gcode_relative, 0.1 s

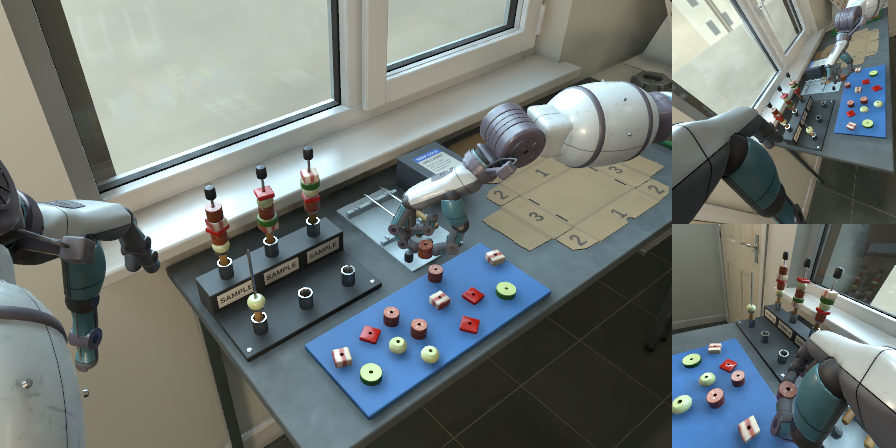R 616 -121 889, -14 31 -94, 91 41 0, 9, tips 25 36 133, 26 76 135, 8 54 83. L 694 384 1117, 0 0 -100, -54 84 0, 119, tips 22 14 152, 30 -130 154, 6 -130 154. Base. Camera 207 548 1576, 53 -57 -62, -75 -66 -3

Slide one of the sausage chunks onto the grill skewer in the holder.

T1 G91 G1 X11.4 Y18.1 Z8.8 A-0.1 B-0.2 C0.3 S0.0
T1 M100 (middle) 0.0 0.1 -2.6
